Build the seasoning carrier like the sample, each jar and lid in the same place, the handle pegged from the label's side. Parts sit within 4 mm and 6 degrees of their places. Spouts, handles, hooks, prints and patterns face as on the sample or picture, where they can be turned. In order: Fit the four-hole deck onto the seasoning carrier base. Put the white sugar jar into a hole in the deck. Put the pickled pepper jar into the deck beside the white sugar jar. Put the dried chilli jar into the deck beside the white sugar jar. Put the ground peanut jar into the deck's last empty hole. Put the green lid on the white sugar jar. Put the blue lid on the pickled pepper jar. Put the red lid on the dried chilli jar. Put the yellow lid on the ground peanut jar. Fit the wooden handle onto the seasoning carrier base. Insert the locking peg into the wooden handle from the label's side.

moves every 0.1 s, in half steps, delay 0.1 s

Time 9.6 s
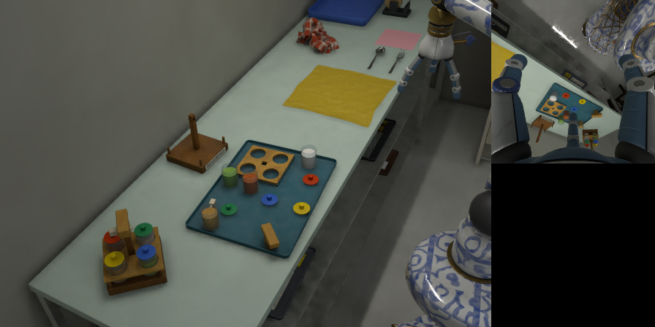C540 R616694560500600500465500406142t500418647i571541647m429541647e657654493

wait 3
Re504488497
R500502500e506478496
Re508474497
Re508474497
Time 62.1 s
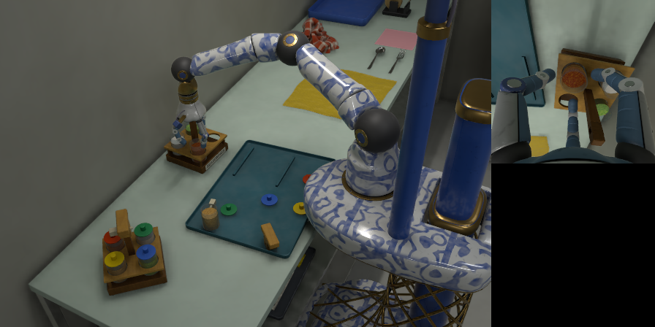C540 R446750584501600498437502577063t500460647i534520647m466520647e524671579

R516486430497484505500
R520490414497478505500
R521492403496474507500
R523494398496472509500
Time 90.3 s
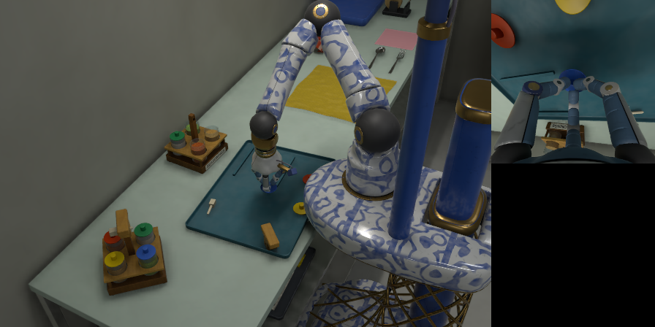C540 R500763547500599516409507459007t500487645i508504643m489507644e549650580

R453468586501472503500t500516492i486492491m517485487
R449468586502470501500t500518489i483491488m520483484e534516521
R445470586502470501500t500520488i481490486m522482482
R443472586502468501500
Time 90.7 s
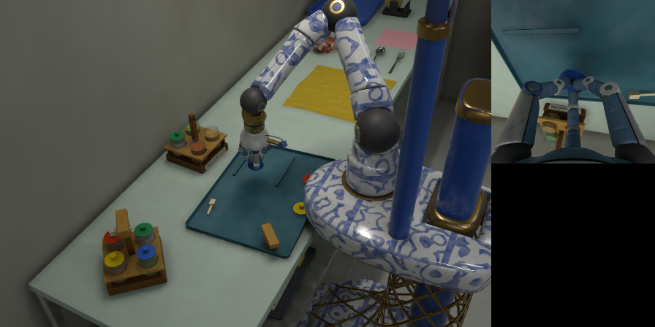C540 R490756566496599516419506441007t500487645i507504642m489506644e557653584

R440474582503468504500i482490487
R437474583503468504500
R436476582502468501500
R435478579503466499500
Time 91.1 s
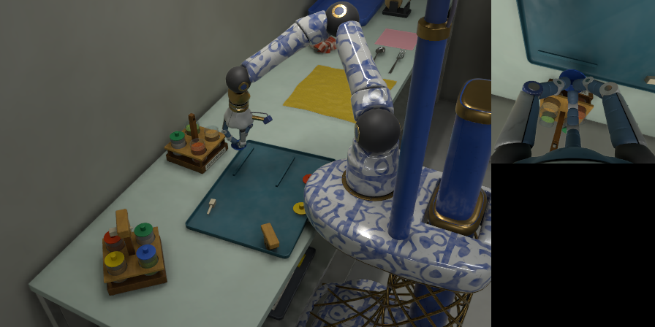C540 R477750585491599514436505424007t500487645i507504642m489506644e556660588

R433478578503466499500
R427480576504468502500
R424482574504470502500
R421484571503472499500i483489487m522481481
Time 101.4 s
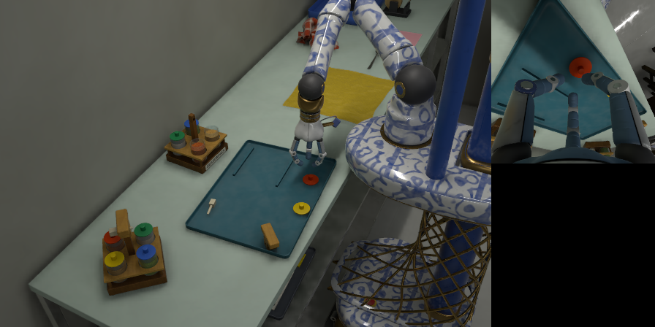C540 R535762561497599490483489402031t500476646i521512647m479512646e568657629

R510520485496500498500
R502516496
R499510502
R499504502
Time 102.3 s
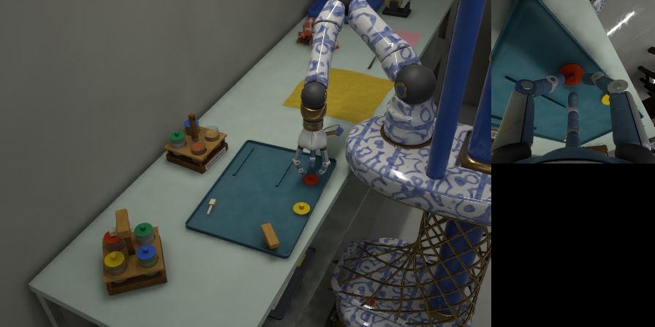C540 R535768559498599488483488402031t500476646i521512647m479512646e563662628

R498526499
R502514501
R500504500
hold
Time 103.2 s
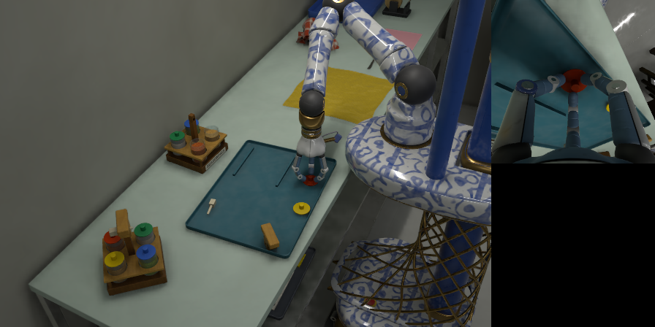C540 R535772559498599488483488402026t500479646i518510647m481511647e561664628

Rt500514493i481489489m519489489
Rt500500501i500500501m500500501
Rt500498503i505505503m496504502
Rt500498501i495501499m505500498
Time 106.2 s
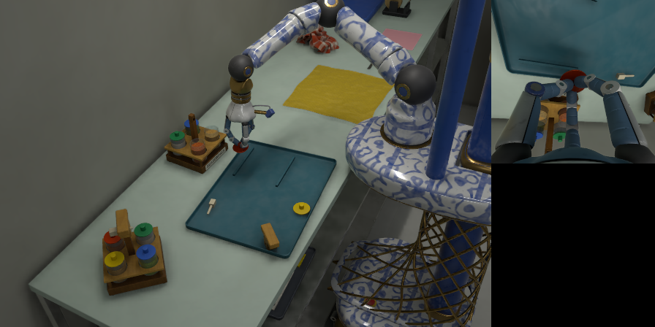C540 R476748577492599489429487431005t500492642i512504644m488504644e550667619

R422486518502520501500e451624500
R459494516502512501500e471632515
R489500514501508503500e492570512
hold
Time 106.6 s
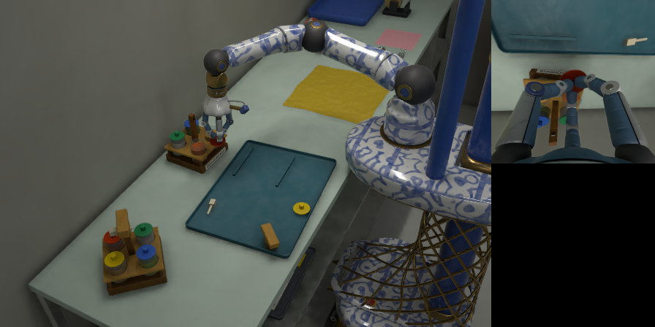C540 R463745581492599490421487439005t500492642i512504644m488504644e542686619

hold
hold
hold
hold
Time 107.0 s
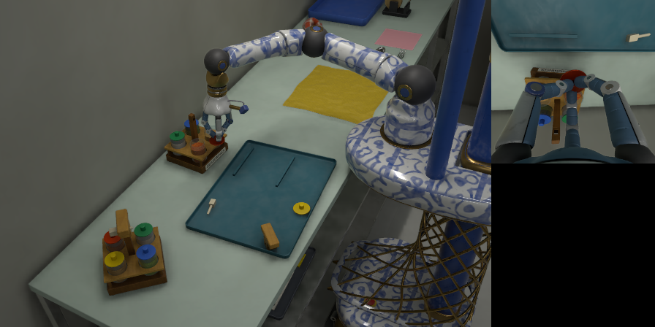C540 R463745581490599491421487441005t500492642i512504644m488504644e543689620

R502500501i472491480m528491481 B500501500
R504500506 B500503500
R505498509 B500505500
R505498512 B500507500
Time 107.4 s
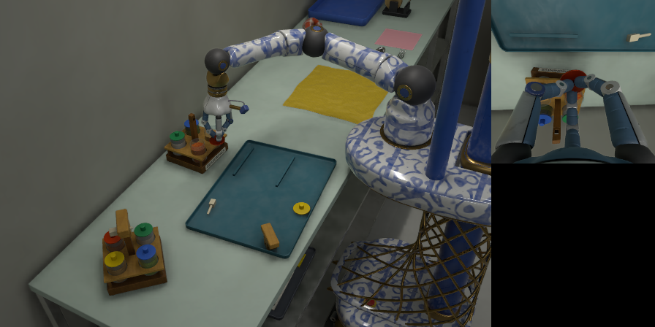C540 R463745582490599491421487441005t500492642i512504644m489504644e543689620

R508500515 B500509500
R511500519t500512493i471491480 B500511500
R513500520 B500512500
R512498521 B500513500
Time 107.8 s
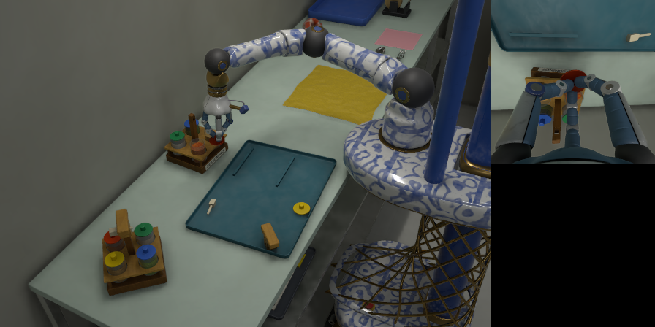C540 R463745581490599491421487441005t500492642i512505644m488504644e543688619

R515498525 B500514500
R515500525 B500515500
R514500527 B500515500
R515500528 B500515500
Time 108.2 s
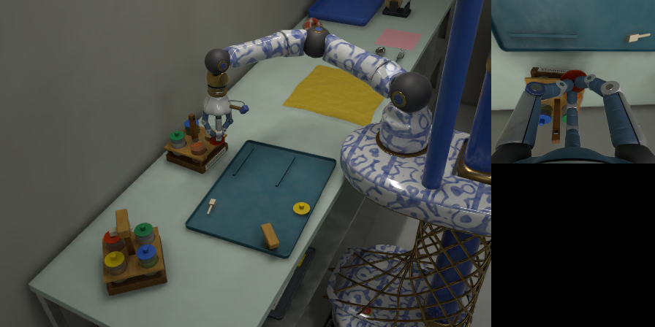C540 R463745581490599491421487440005t500492642i512505644m488504644e544688617

R515500529 B500516500
R514498527e516508517 B500516500
R515498525 B501515500
R515500525 B501514500
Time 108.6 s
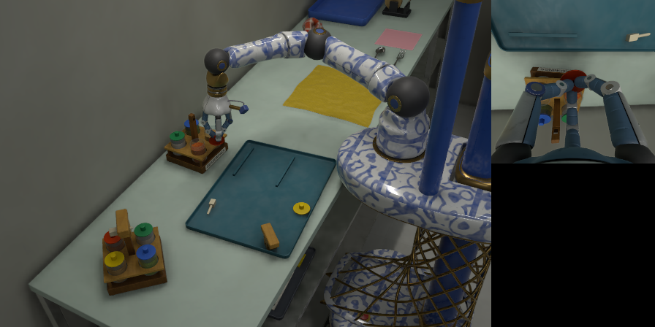C540 R463745581490599491421487440005t500492642i512505644m488504644e545689616

R513502524 B500513500
R513500520t500511494m529491480 B500512500
R511498519 B500511500
R508498515 B500509500
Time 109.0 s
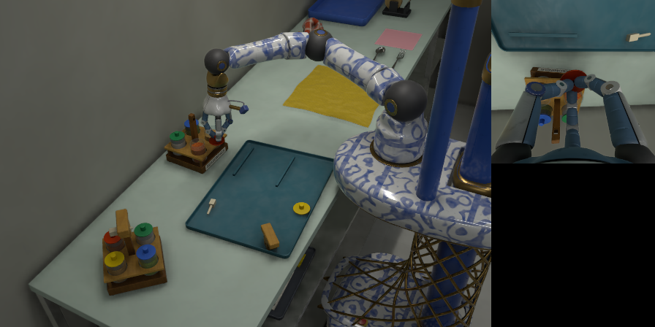C540 R463745581490599491421487441005t500492643i512505644m488504644e545689614

R507500512 B500507500
R506500510 B500506500
R504500506
B500502500
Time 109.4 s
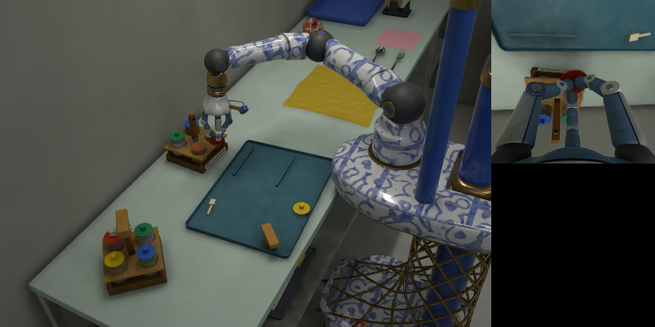C540 R463745581490599491421487441005t500492643i512505644m488504644e546689612

hold
Rt500510494
hold
hold
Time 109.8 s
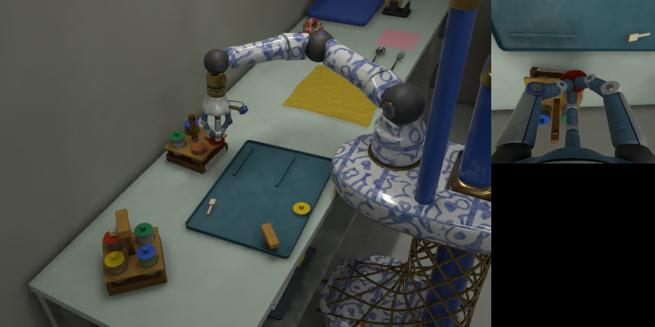C540 R463745581490599491421487441005t500492643i512505644m488504644e545689612

R487496505502502501500e491486491
R471494510505504503500e486468482
R452498517506512501500e470460465
R440500522505520498500e455468451
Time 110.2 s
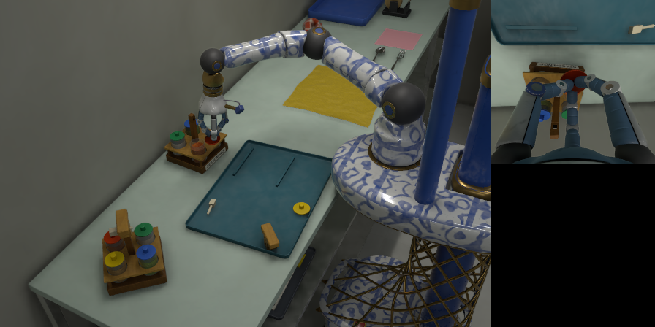C540 R457745583490599494418488444005t500492643i512505644m488504644e541683608

R439502519504518497500e452480448
R450504516501514498500e456494454
R471506510e472496471
R489510504500502500500e491494487
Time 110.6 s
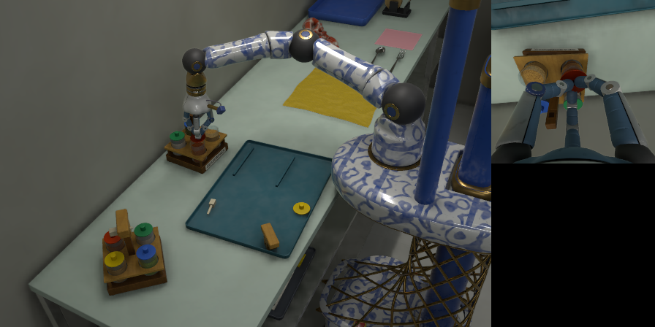C540 R447746587491600496413490452005t500492643i512505644m488504644e533681599

R497508501
hold
hold
R502500501
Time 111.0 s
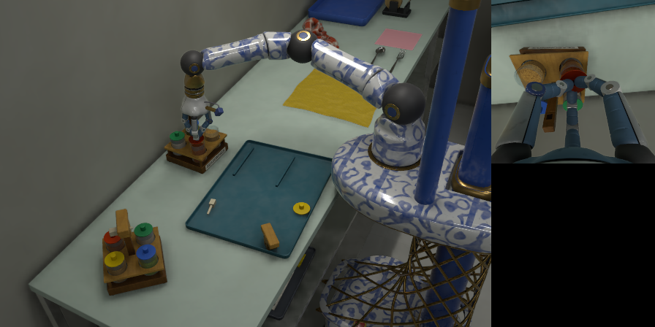C540 R446747587491600496413490452005t500492643i512505644m488504644e532681598

Rt500509495
hold
hold
R501502503495500502500i471492480m529492480
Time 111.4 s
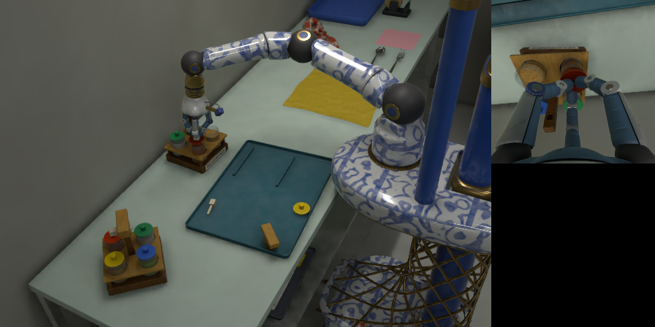C540 R446747587491600496413490452006t500492643i512504644m488504644e532681598

R503506504493500505500
R503510504493500505500i471492481
R502512501496500505500t500508495m528492481e508502511
R500514500e504492502
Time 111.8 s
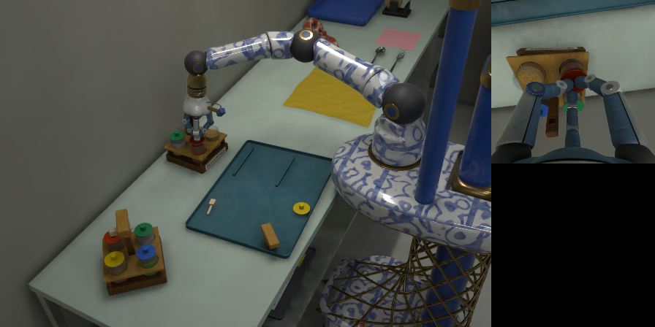C540 R447749588488599491413485453006t500492643i512505644m489504644e535682601

R500512500i471492480e499494497
R500510500m529492480e495500497
R498506499i470491479
hold
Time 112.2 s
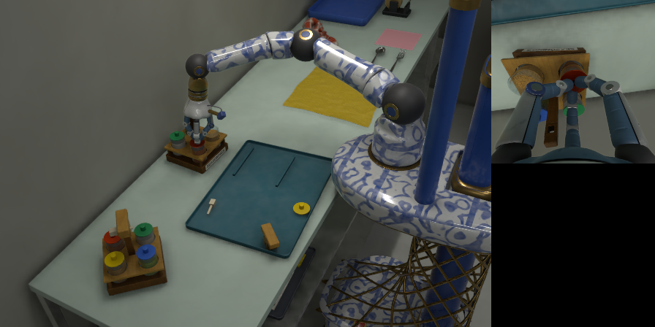C540 R446751588487599491413485453006t500492643i512505644m489504644e534681600

Rt500509495m529491479
Ri469491478m530491479
hold
Rt500507496i478491485m523493485
R500500500t500502499i491498496m509498496
R500496500t500499500i500501500m499500500
R500494500t500499500i501501500m499501500
R500492500t500498500i501501500m499501500
R502492501t500498500i501501500m499501500
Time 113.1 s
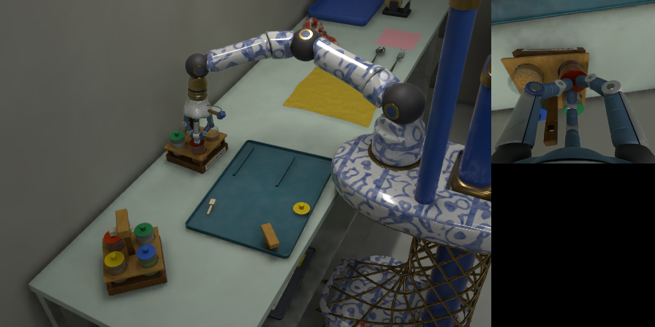C540 R446751588487599491413485453010t500490643i514506645m486505645e534681600

R502494501t500493501i504503500m496503500
R500494500t500490502i506505501m494505501
Rt500490502i505505501m495505501
R500498500t500493502m497504501
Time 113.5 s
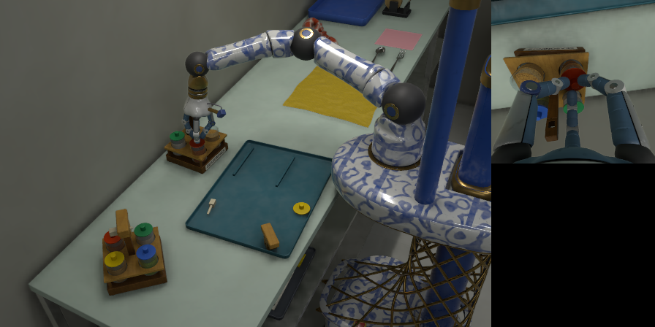C540 R446749588487599491413485453023t500482645i518509646m482509645e535680600

Ri502502501m498502501
Rt500498501
hold
R500496500
R501488498
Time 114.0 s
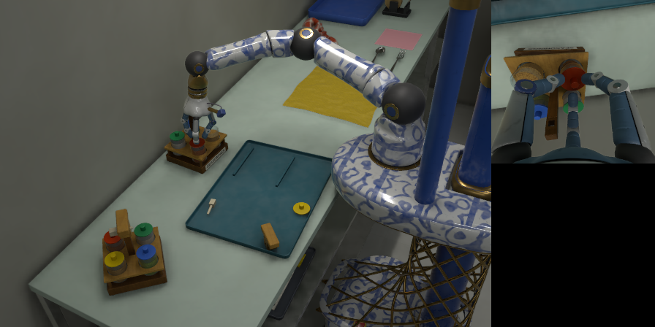C540 R446749588487599491413485453031t500476646i521512647m479512646e535680600

R504478495
R520476485503500499500
R538480472
R556478458503500499500
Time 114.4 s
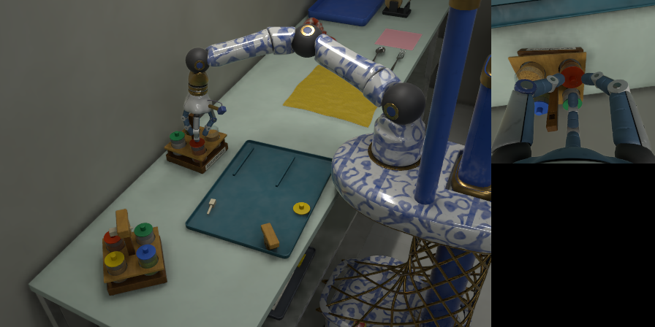C540 R449745585488599493413486453031t500476646i521512647m479512646e538675602

R567476448
R577474442501500498500
R581474439
R583476438
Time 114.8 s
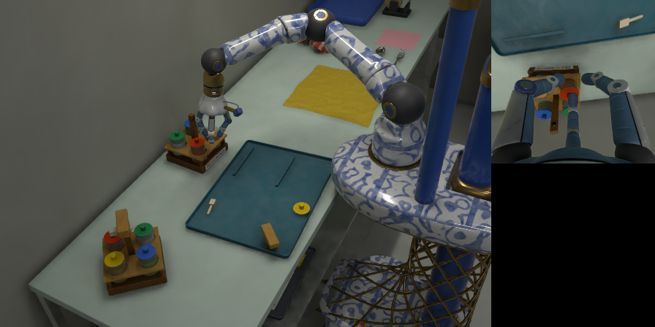C540 R464740574487599494413486453031t500476646i521512647m479512646e549664605

R583476438
R577478442496500498500
R567482448e534476503
R551486460495500497500e525486503
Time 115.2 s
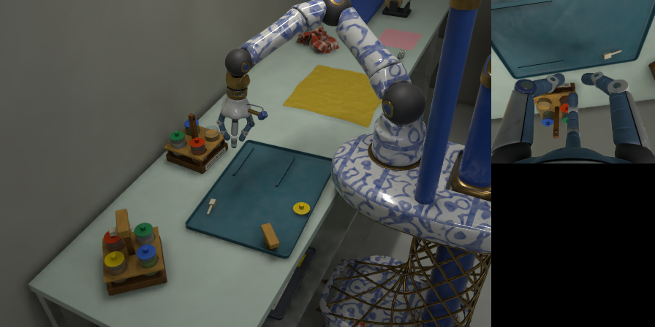C540 R482735561487599494413486453031t500476647i521512647m479512646e558655605

R536490471e519488502
R525492481496500498500
R514496489
R507496495
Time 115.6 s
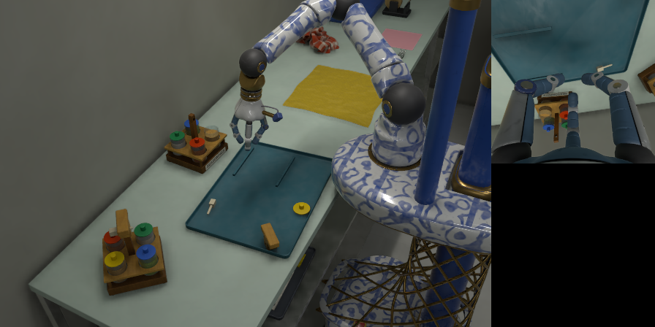C540 R489733555488599492413485453031t500476647i521512647m479512646e561652606

hold
hold
hold
R500498500499500502500
R500488500498500504500
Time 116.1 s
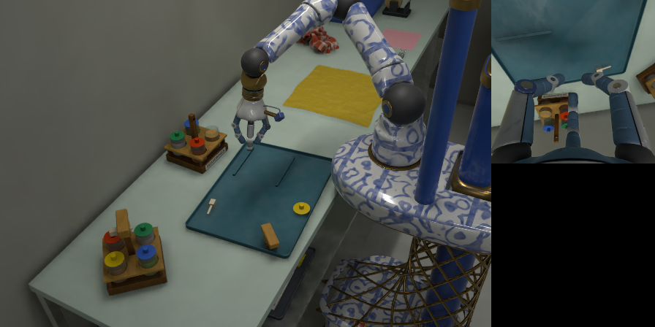C540 R490733554488599491413485453031t500476647i521512647m479512646e561652606

R500468500498500508500
R501446498498500513500e540464491
R505428498498500519500e557448483
R510414494498500521500e571442477
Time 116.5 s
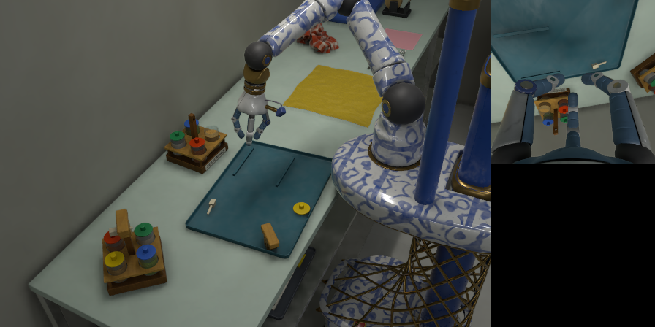C540 R490724554480598490414478454031t500476647i521512647m479512646e570645604

R514406485499498524500e578436463
R519408474502496523500e584432445
R525420463505494522500e582430427
R528440451509494518500e574432407
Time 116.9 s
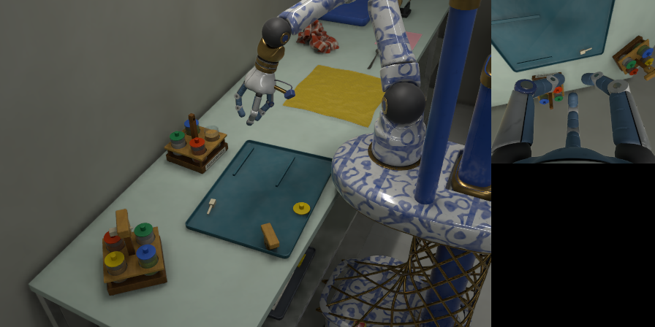C540 R492706551465593490419465452031t500476647i521512647m479512646e583634596

R528468442514492513500e559436389
R524502436516492508500e540446377
R522538437516492499500e515456369
R521574443513494491500e488470370
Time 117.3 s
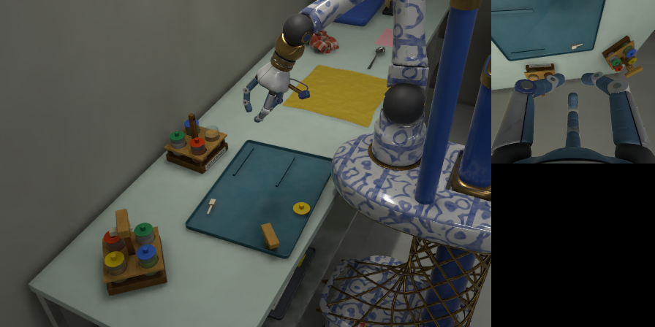C540 R498700537456590499426463443031t500476647i521512647m479512646e597618565

R522602455512496484500e462482377
R527622468508498479500e440494391
R534632481503502475500e424506410
R542634492500504473500e414516429
